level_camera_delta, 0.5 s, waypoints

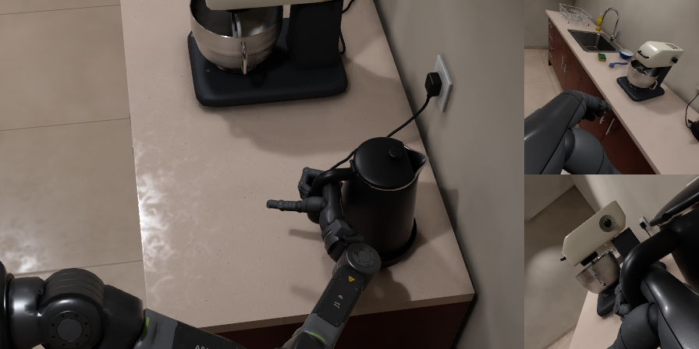R 88 1297 995, -84 14 52, 48 -24 84, 35, tips 15 -14 122, 21 38 68, 6 35 72, -6 28 71, -19 28 76. L -537 1060 925, 79 60 -8, -9 -2 -100, 96, tips 15 12 123, 21 -106 124, 4 -106 125, -13 -107 122, -28 -104 102. Camera 1445, 2 79 61, 100 -3 0

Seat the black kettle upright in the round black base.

R500502499500501497559t500500501i500559559m499561553r494567552l489565533 L499500500500500500500
